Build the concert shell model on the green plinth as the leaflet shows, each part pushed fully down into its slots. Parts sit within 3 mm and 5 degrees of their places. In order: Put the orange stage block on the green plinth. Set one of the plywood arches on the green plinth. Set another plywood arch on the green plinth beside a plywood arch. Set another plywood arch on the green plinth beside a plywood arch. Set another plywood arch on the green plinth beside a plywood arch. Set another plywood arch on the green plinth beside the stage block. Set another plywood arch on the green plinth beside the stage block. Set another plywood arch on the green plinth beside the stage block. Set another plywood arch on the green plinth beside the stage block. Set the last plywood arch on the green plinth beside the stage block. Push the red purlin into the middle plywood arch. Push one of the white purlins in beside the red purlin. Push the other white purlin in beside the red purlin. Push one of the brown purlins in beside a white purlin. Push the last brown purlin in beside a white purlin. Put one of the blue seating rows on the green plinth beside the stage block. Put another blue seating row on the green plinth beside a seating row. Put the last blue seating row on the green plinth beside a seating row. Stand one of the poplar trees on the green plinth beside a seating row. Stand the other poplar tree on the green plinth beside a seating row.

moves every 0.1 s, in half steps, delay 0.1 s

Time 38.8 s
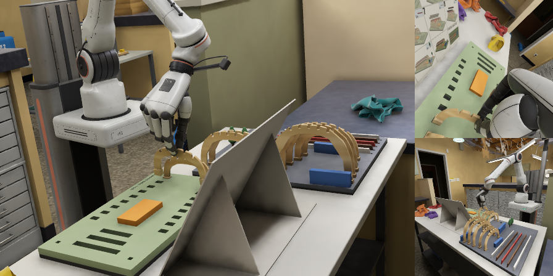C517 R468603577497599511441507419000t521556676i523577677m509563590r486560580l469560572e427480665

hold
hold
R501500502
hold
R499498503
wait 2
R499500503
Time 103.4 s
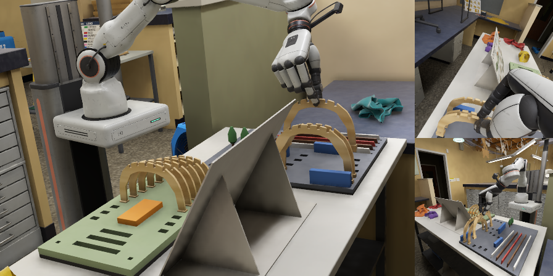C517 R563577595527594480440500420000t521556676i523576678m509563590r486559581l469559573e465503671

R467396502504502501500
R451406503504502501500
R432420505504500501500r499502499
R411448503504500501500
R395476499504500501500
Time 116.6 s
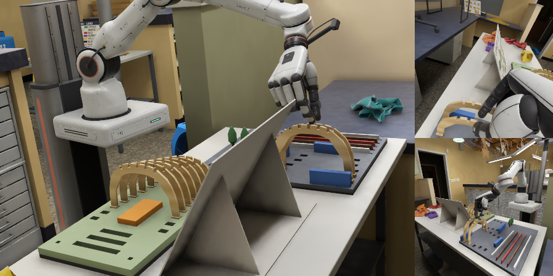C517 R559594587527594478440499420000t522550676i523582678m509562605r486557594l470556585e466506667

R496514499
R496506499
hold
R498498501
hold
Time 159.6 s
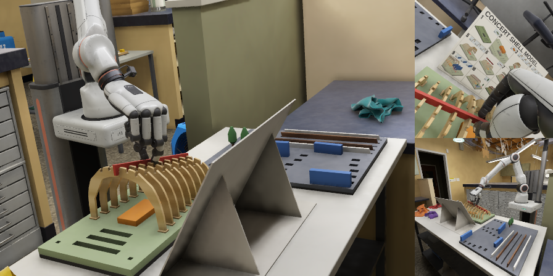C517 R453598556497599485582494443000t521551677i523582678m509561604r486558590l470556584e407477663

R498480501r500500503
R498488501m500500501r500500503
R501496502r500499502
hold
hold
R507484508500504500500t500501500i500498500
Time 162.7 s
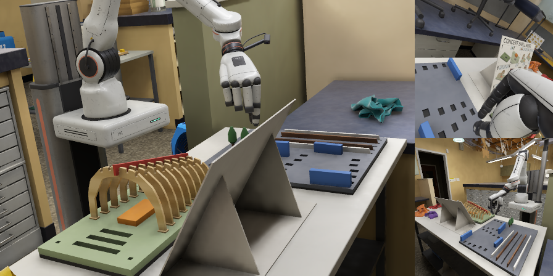C517 R527599617507600494505493400000t521552677i523581678m509562606r486557594l469556584e435479681

R581518571502528493500
R580518569502528493500
R578520570502526493500
R580522569502528493500
R578522568502528493500
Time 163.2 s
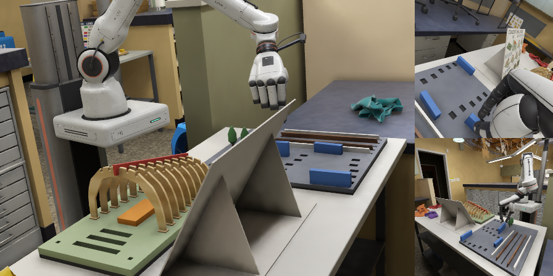C517 R551605636511599492477495403000t521552677i523581678m509562606r486557594l469556584e457492686

R580522569500526494500
R578524568500526492500
R577528564500526492500
R568528556500524494500
R557528549500520494500
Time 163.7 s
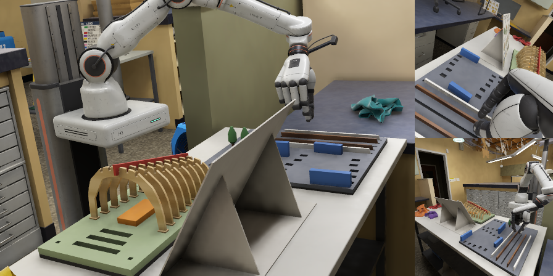C517 R572612655514598487451495413000t521552677i523581678m509562606r486557594l469556584e478516694

R551530543500518494500
R539530530498514494500
R524530518499510496500
R511518507
R503504501501500497500
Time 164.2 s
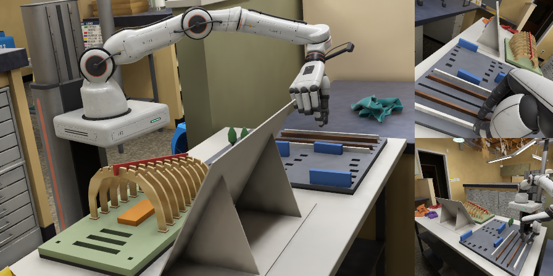C517 R582620662515598484440496420000t521552677i523581678m509562606r486557594l469556584e487538697

R499496498
hold
hold
hold
R497496499
R495496497
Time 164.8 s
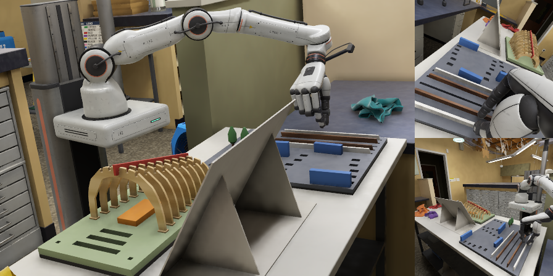C517 R582620662516598484441497420000t521552677i523581678m509562606r486557594l469556584e486537697

R495496497
hold
hold
R497508499
R497518499
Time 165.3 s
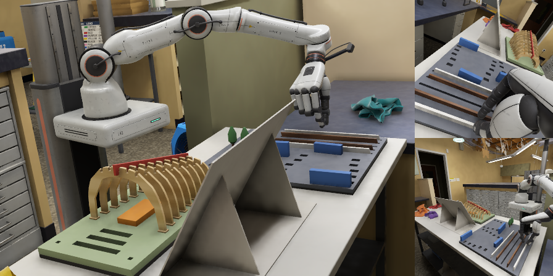C517 R582620662516598484441497420000t521552677i523581678m509562606r486557594l469556584e486537697

R498526501
R498524501
R496520501
R496514499
hold
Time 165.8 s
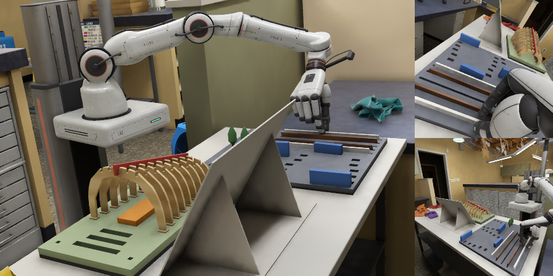C517 R582627662516598484441497420000t521552677i523581678m509562606r486557594l469556584e487540697

R497500499
hold
hold
Rt500503500i500497500
Rt500506500i500494500
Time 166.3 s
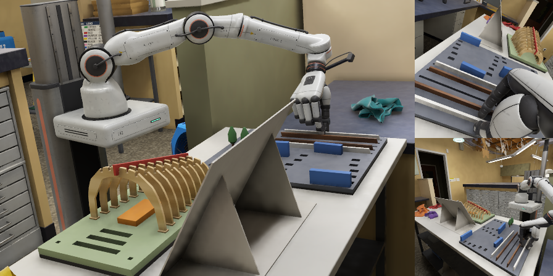C517 R582628662516598484441497420000t521552677i523581678m509562606r486557594l469556584e487540697

Ri501494500
Rt500502499i500497499
Rt501505497i501494497m500500498r500501498l501500499
Rt502510496i502491496m500499495r500500496l501501496
Rt501511496i502490496r500500496
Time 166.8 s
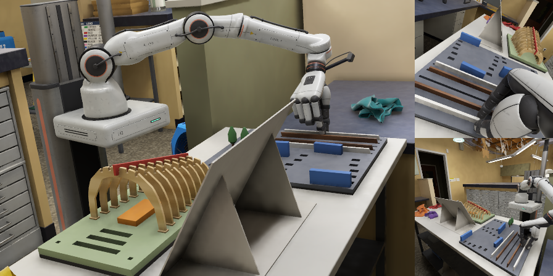C517 R582628662516598484441497420000t521554676i523578678m509562604r486557593l470556584e487540697

Rt501510497m500500495r500500496l501501496
Rm500500495r500500496l501501497
Rr500500496l500501497
Rm500500496r500501496l500501497
R496494501m500500496r499501496l500501497
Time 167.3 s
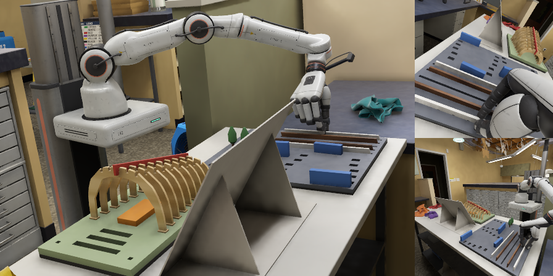C517 R582628662516598484441497420000t521555676i523577678m509561597r486557586l470558577e487540697

R496484501
R495470497m500500496r499501496l500501497
R482458483502492499500
R465452469503484501500m500501497r500502498
R451450457503480501500
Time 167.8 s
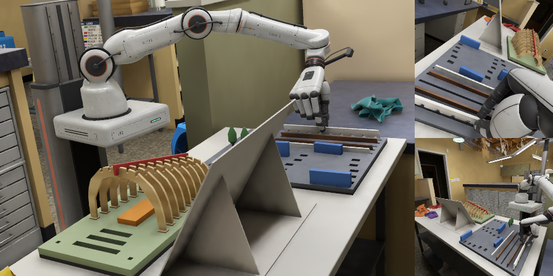C517 R580621659516598486444497417000t521555676i523577678m509562591r486558581l469559573e483527695

R440458448503478503500m500502498r500502499l500500499
R433466439502478506500
R425468434502476506500
R419468429501472504500
R416468426501472504500
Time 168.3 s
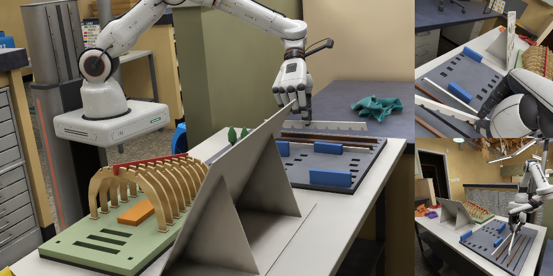C517 R562611644516598492465498406000t521555676i523577678m509564589r486560580l469559572e465499688

R417472428502472506500
R418474425502472508500
R418474425500472506500
R418476425500472506500
R418478427500474506500
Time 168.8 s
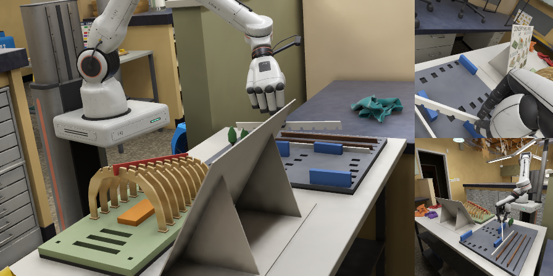C517 R539605624512599498493499400000t521555676i523577678m509564589r486560580l469559572e444484680

R418478427499474504500
R416476426499472504500
R418478427499472504500
R418480427499474504500
R418480427500474506500
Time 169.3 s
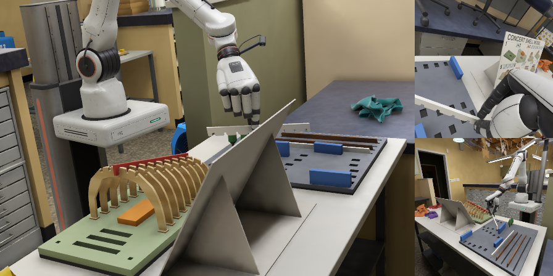C517 R517600604507600502521500402000t521555676i523577678m509564589r486560580l469559572e426477677

R421480428498474507500
R430482436497476505500
R436484444497478503500
R444486448499480503500
R447486452499482504500
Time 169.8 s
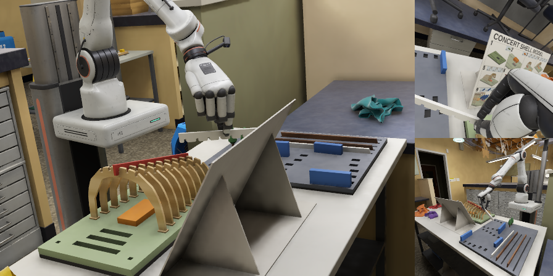C517 R497595586502600502543501410000t521555676i523577678m509564589r486560580l469559572e417475675

R450488455497482503500
R451488457497482503500
R449490457499484503500
R451490457499484503500
R448490455497482505500
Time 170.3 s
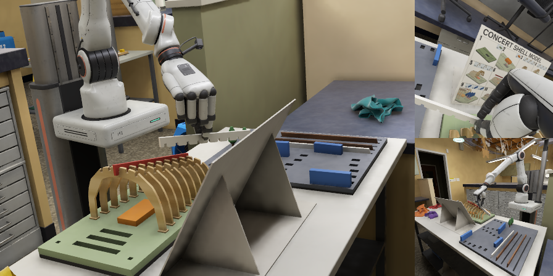C517 R483593573499600501557501418000t521555676i523577678m509564589r486560580l469559572e413475672

R443490451497480505500
R439492446499478503500
R433494439499476503500
R430498436497474505500
R441504447497478503500
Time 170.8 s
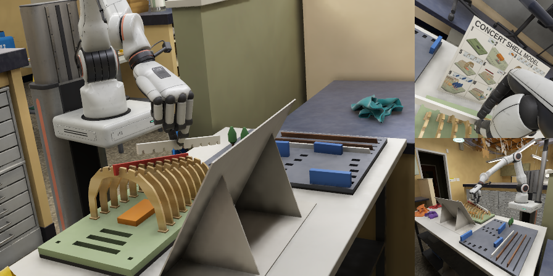C517 R466591558495600499573503432000t521555676i523577678m509564589r486560580l469559572e411478662

R460510466497486503500
R479508486497492503500
Rt502510497i501491497r500501499
hold
hold
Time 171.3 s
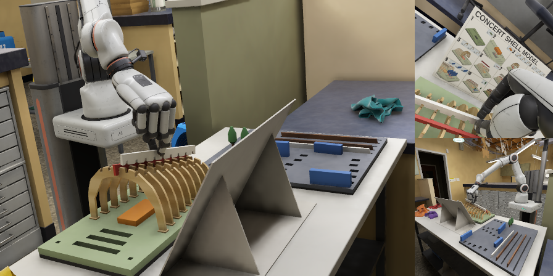C517 R459593551493600497579503439000t522555676i523577678m509564589r486561579l469559572e410479658

hold
hold
R501500504
hold
hold
hold
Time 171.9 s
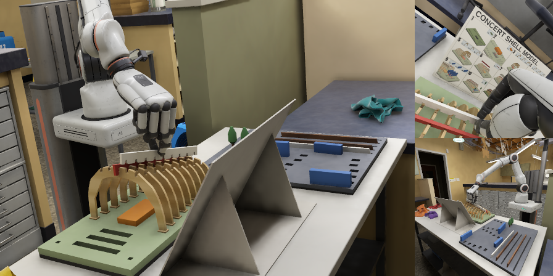C517 R459593552493600496579503439000t522555676i523577678m509564589r486561579l469559572e410479658

R499500503502498499500
R497504503502496499500
R496506501501496497500
R498504501
R498504501
R499506503
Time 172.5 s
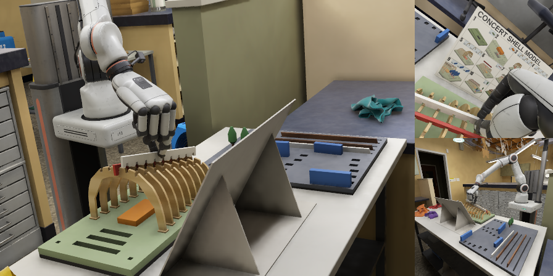C517 R459594552494600497581503441000t522555676i523577678m509564589r486561579l469559572e410480657

R499508503
R501510502
R500510500
R499506503
R497502503
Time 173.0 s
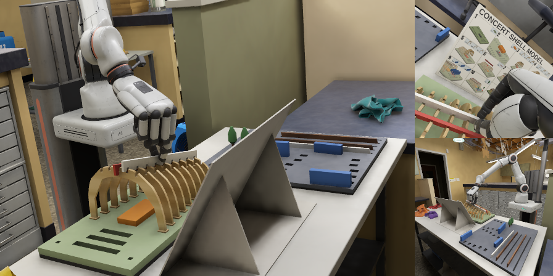C517 R459597552494600498581503441000t522555676i523577678m509564589r486561579l469559572e410481656

R499502503
R501502502
R501502502
R499504503
hold
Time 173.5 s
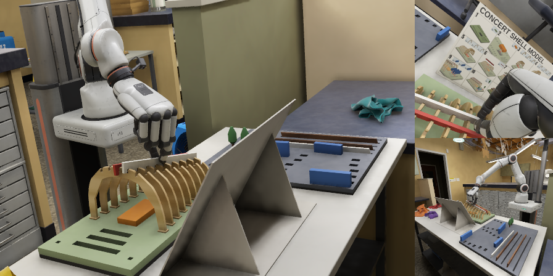C517 R459598552494600497581503441000t522555676i523577678m509564589r486561579l469559572e411481655

hold
hold
Rt501505499i501495499
Rt500501500i500499500
Rt500499500i500501500
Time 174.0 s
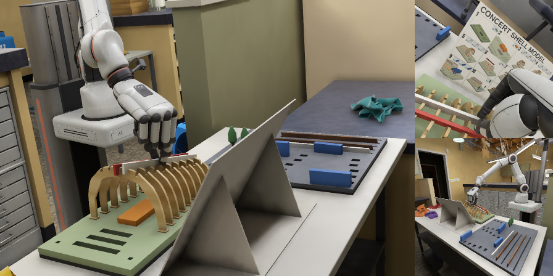C517 R459599552494600497581503441000t522555677i523578679m509564589r486561579l469559572e411481655

Rt500498500i500501500
Rt500497499i500502499
Rt500498500
Rt500498500
Rt500497501
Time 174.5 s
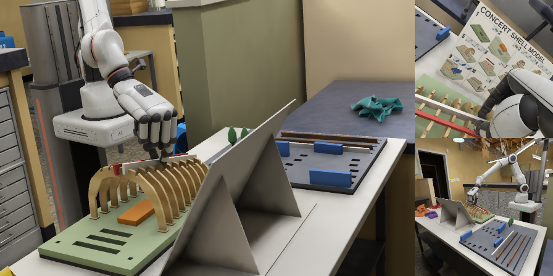C517 R459599552494600497581503441000t521554676i523580678m509564589r486561579l469559572e411481655

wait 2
R499494503t500497501
R499484503t500496501
R499478503
R499476503t500499500i499501500m500499503r500499502l500499502
R499482503t500501500m500500503
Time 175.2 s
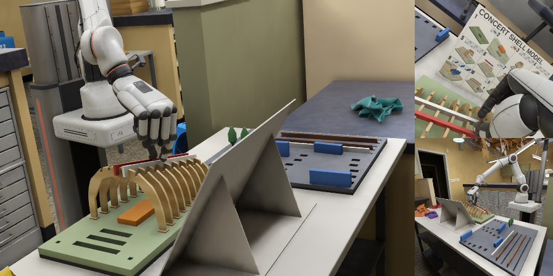C517 R459596552494600497581503441001t521550677i523580678m509564589r486561579l469559572e410480657

Rm500498509r500497508l501497507
Ri500501501m500499506r500498506l501499504
R500498500m500497507r500496506l501498507
Rm500498506r500498505l501499506
R504492505500502500500t500501500i500498500m499501508r500500507l501499506
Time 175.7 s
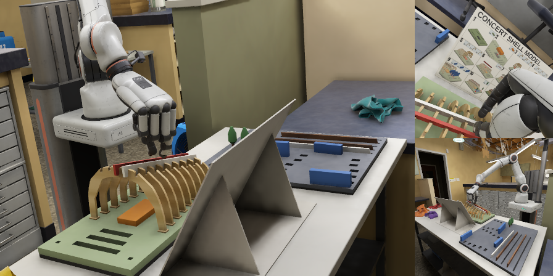C517 R459594552494600497581503441000t521551677i523583679m509560599r486556588l469556580e410480657

R512482513500506500500l501500503
R534480529500514500500t500501500m500501502r500501502
R557490547499524498500
R565500555499528498500
R562506552499526498500
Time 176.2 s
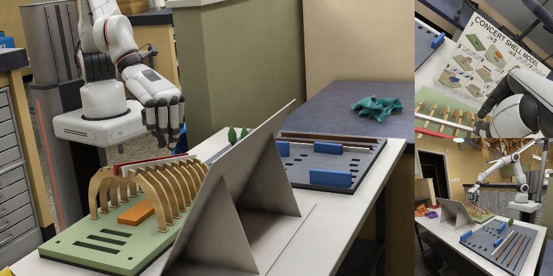C517 R468591559495600499572503430000t521552677i523581679m509561605r486557594l470556585e412477666

R556506545499522498500
R548506539499520498500
R543506537501518497500
R543508537501518497500
R540508536499518498500
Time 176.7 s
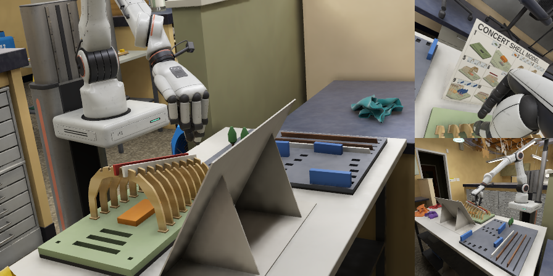C517 R483593570497600499556501417000t521552677i523581679m509561605r486557594l470556585e415476671

R542506535499518498500
R542506535499518498500
R546510540499520498500
R551512543499522498500
R562514550499526498500
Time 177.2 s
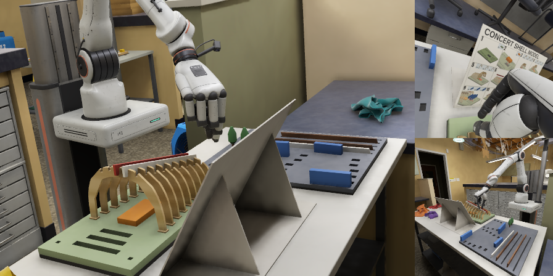C517 R496596581499600499540500408000t521552677i523581679m509561605r486557594l470556585e420476673

R573518559499532498500
R581518565497534497500
R581520565497534497500
R584522566499534496500
R582522567499534498500
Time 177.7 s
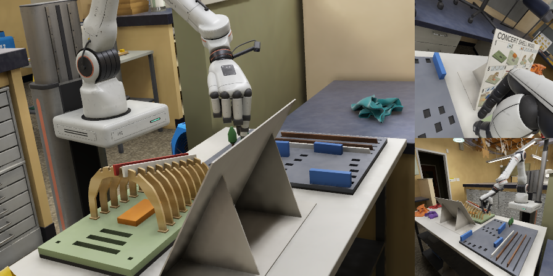C517 R517601597501600497510497401000t521552677i523581679m509561605r486557594l470556585e436481674

R582522567499534498500
R581522565499534498500
R581524565499534498500
R579524565499532498500
R579526565499532498500
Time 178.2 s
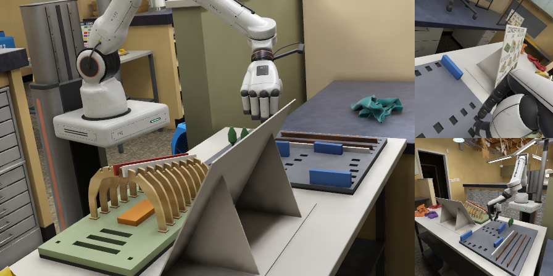C517 R541608615502600495476496403000t521552677i523581679m509561605r486557594l470556585e459495677

R581528565499532496500
R578530561499532496500
R572530555499530498500
R558532545501524497500
R539530532501518497500
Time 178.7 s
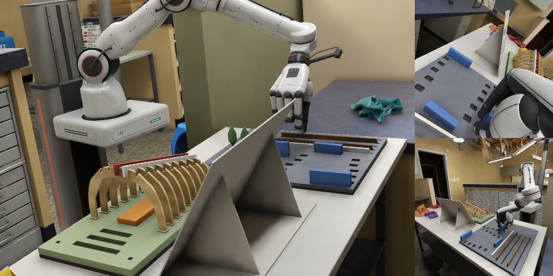C517 R562616632502600492448494415000t521552677i523581679m509561605r486557594l470556585e479520682

R524522518501512497500
R509510503
hold
hold
hold
